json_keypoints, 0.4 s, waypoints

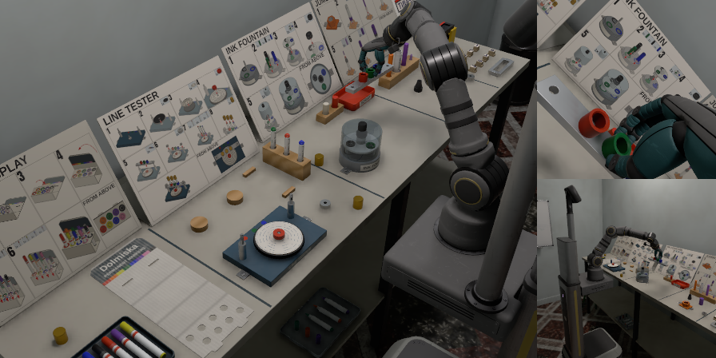R 505 -266 1059, 0 0 -100, 100 -3 0, 17, tips 13 24 104, 21 55 105, 5 53 105. Base. Camera -266 1132 1920, 50 -61 -62, -78 -63 -1
{"arm": {"points": [505.5, -266.1, 1178.9, 486.7, -266.0, 1058.9, 523.6, -267.0, 1058.8], "thumb": [12.8, 24.5, 103.9], "index": [20.6, 54.9, 104.9], "middle": [5.5, 53.1, 105.3]}, "base": [0.0, 0.0, 0.000]}

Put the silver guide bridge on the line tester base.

{"arm": {"points": [511.4, -104.0, 1185.9, 499.7, -103.7, 1065.9, 521.9, -104.2, 1065.8], "thumb": [14.2, 41.9, 98.2], "index": [18.5, 45.5, 102.2], "middle": [5.1, 44.2, 101.4]}}
